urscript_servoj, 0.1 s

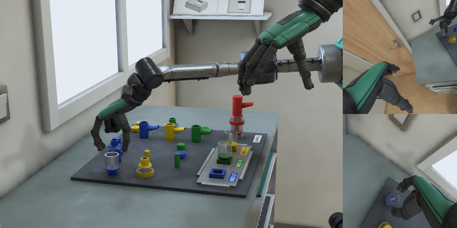R joints 93 11 -77 40 -131 73 -125, 734 -142 90, -1 -1 -100, 92 -40 -1, 50, tips 15 14 125, 24 79 126, 6 79 126, -10 40 66, -21 39 60. L joints 110 68 -57 116 86 -105 46, 422 266 336, -1 0 -100, -100 -3 1, 96, tips 15 12 123, 21 -106 124, 4 -106 125, -13 -107 122, -28 -104 102. Torso joints 258. Base. Camera 678 1174 553, -7 -96 -28, -100 8 -2
servoj([1.6147, 0.1833, -1.3508, 0.7012, -2.2898, 1.2774, -2.1794]) # right
rq_move(123) # right
set_thumb([0.015, 0.014, 0.125]) # right
set_index([0.024, 0.079, 0.126]) # right
set_middle([0.006, 0.079, 0.126]) # right
set_ring([-0.010, 0.040, 0.066]) # right
set_little([-0.021, 0.039, 0.060]) # right
servoj([1.9170, 1.1853, -0.9985, 2.0224, 1.5096, -1.8260, 0.8095]) # left
rq_move(0) # left
set_thumb([0.015, 0.012, 0.123]) # left
set_index([0.021, -0.106, 0.124]) # left
set_middle([0.004, -0.106, 0.125]) # left
set_ring([-0.013, -0.107, 0.122]) # left
set_little([-0.028, -0.104, 0.102]) # left
set_torso([0.258])
set_base([0.000, 0.000, 0.0000])

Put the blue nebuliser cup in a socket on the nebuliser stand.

servoj([1.6111, 0.1876, -1.3539, 0.7124, -2.2950, 1.2751, -2.1706]) # right
rq_move(122) # right
servoj([1.9160, 1.1868, -0.9984, 2.0217, 1.5101, -1.8247, 0.8082]) # left
